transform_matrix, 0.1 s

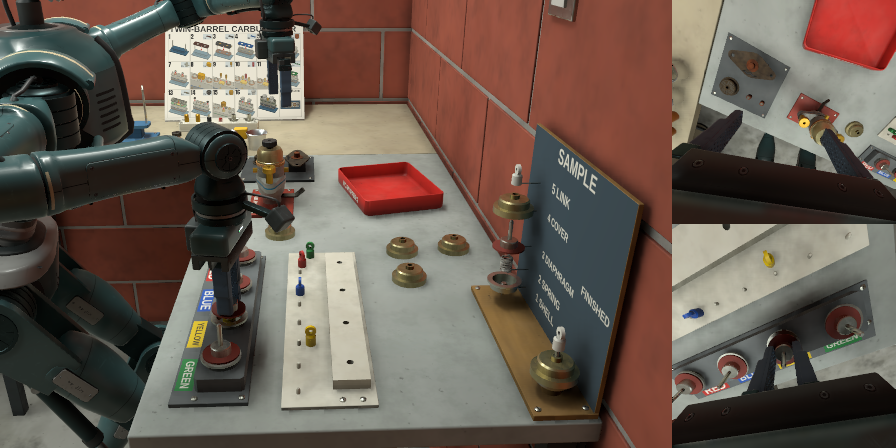R 267 -442 62, 1 1 -100, -43 -90 -1, 24. L 466 120 205, 0 0 -100, 0 -100 0, 110. Base. Camera 186 -1189 504, 27 87 -41, 96 -29 0
right matrix: 0.902 -0.431 0.012 0.267 -0.431 -0.902 0.007 -0.442 0.007 -0.012 -1.000 0.062; gripper: 0.024
left matrix: 1.000 0.002 -0.001 0.466 0.002 -1.000 0.000 0.120 -0.001 0.000 -1.000 0.205; gripper: 0.110
base: 0.000 0.000 0.000

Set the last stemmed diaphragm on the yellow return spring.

right matrix: 0.903 -0.430 0.011 0.281 -0.431 -0.903 0.008 -0.448 0.006 -0.012 -1.000 0.071; gripper: 0.014
left matrix: 1.000 0.001 0.000 0.465 0.001 -1.000 0.000 0.120 0.000 0.000 -1.000 0.205
